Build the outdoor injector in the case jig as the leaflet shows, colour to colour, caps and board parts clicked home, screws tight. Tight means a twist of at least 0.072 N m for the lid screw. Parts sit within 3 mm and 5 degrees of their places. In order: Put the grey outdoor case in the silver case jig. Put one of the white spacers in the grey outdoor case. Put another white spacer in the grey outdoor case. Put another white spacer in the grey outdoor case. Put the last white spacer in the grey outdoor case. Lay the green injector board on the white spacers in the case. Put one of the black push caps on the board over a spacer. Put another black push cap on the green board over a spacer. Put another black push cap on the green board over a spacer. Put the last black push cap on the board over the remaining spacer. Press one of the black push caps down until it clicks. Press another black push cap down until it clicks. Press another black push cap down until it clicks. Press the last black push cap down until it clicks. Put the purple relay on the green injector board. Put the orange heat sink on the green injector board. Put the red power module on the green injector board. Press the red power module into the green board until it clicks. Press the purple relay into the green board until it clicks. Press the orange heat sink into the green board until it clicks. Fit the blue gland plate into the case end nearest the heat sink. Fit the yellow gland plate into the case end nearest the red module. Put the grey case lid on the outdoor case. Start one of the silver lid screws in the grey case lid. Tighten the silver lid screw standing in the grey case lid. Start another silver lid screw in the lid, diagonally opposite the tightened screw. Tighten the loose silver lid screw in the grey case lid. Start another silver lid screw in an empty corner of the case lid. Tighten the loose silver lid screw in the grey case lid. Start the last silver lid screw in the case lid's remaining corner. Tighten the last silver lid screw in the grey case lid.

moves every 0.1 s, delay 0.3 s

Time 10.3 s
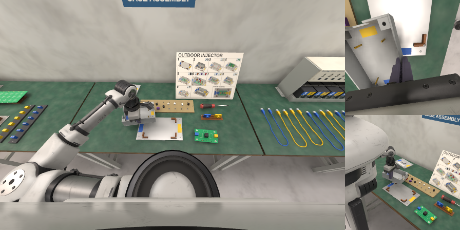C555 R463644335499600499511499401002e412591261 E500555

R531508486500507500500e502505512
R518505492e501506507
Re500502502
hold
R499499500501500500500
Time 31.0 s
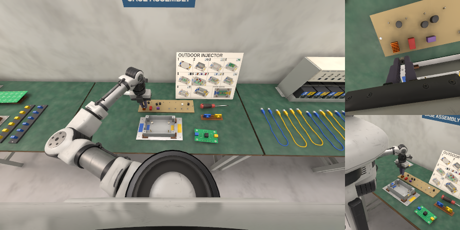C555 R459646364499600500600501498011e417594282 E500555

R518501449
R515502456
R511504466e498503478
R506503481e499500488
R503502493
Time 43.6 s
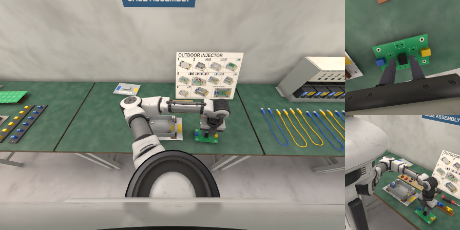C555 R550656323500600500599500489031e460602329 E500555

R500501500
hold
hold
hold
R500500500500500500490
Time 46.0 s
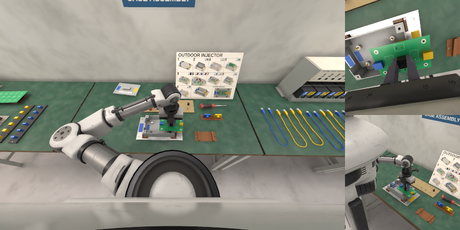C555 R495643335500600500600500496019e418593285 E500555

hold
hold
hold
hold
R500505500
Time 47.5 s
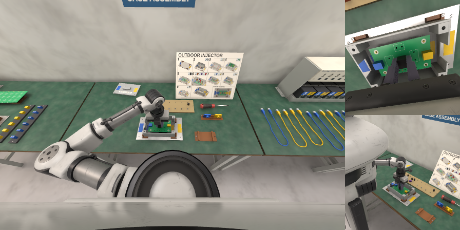C555 R483654337500600500600500497019e416597277 E500555

hold
R500502500500500500511
hold
hold
hold
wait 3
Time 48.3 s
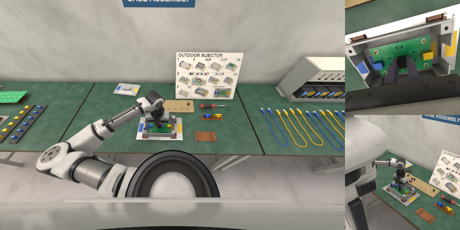C555 R483656337500600500600500497029e416598276 E500555

hold
R500482500
R499467502500501500500e498482505
R497471514500507500500e500481512
R495487528500514500493
R492497542500521500500
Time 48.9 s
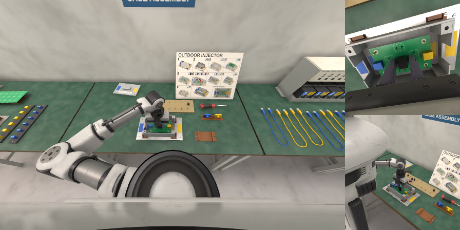C555 R483651337500600500600500497030e415595277 E500555

R490500551500525500500
R489503554500526501500
R490507554501527501500e514494532
R490513553501527501500e516496532
R490518551501526501500e517500530
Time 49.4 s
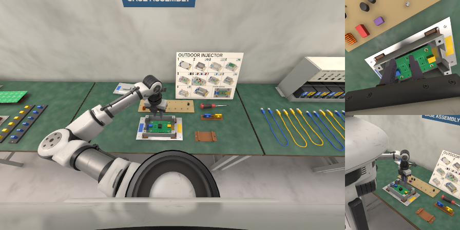C555 R479646358500600499592499462023e420591291 E500555

R491518543500520500500
R493514534501514500500
R496508519501507500500
R498504507
hold
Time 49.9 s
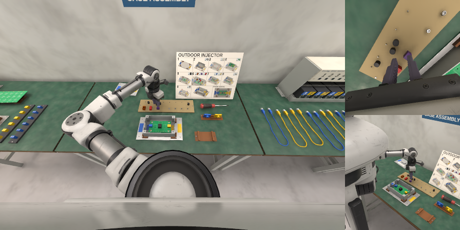C555 R475653380500600498572499431023e428591305 E500555

hold
R500505500
R501510500
R501512500
R500510500500500500487
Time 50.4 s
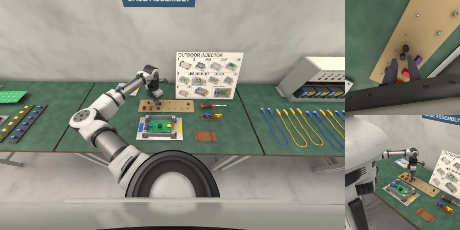C555 R474655384500600499569500428023e429592306 E500555

R500507500
R500504500
hold
R500501500500500500494
hold
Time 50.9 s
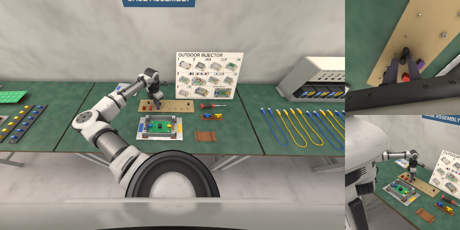C555 R474659384500600499569500428015e429594306 E500555

hold
R500501499500500500504
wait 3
R500491500
R500482498500499500500e497488499
R499480489500493500500
R498484478500486500500
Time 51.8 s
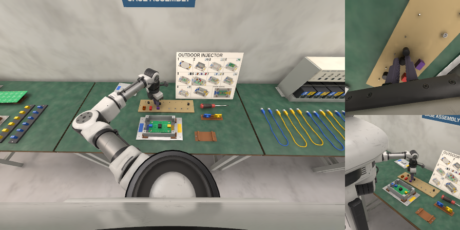C555 R474659383500600500569500428014e429594305 E500555

R497484468500480500500
R496482461500476500500
R495483457499473500500e482494468
R495486456499473500500
R495491456499473499500
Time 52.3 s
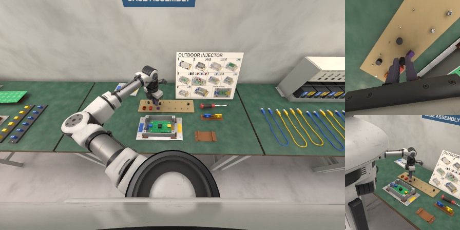C555 R473649371499600501586501448014e423591296 E500555

R496497456499474499500
R496502461499479500500e490505468
R498505470499486500500e493503475
R499504484500493500500
hold
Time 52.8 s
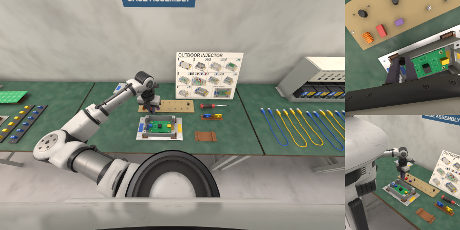C555 R471645351500600500599500488014e415591278 E500555

hold
hold
R499510500
R499519500
R499519501
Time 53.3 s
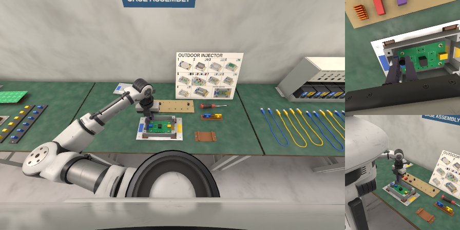C555 R470646345500600500600500497014e414592275 E500555

R500513501
R500510500
R500511500
R500508500
hold
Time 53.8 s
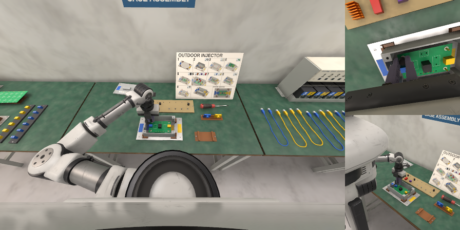C555 R470653346500600500600500497014e415596274 E500555

hold
R500502500499500500510
R500502500499500500507
hold
hold
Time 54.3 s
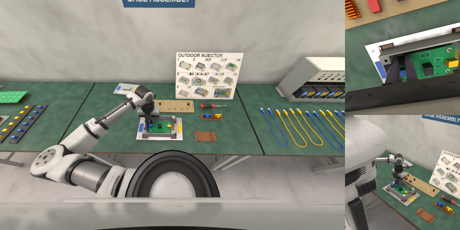C555 R470655346499600499600500497014e415597274 E500555

hold
hold
hold
hold
R500483500
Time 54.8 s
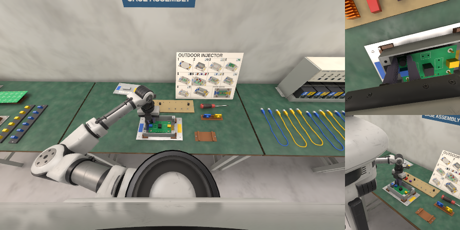C555 R470656345499600499600501497021e415597274 E500555

R501468502e498482505
R503471512e500483513
R506487524500500500503e504491522
R508497536
R510501543
R511506546
